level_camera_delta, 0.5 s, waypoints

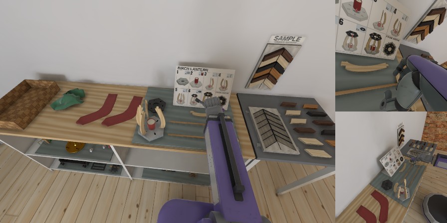R 268 693 582, -6 100 6, 70 0 72, 19, tips 16 21 106, 17 75 105, 6 36 86, -9 32 78, -19 32 70. Base. Head 7 49. Camera 852, 0 75 66, 100 0 0

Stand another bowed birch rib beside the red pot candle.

R654600406484560509502t500499500i500501500m500500501r500500500l500500501
